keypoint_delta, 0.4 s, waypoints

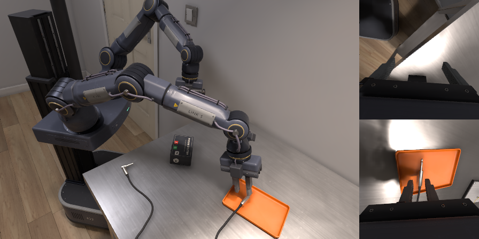R 231 564 407, 24 94 -25, 80 -34 -50, 26. L 62 512 792, -1 99 -14, 99 0 -11, 110. Camera 616, 3 60 80, 100 -6 0

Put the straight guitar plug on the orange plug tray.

R480442527465515522535486478 L500500500
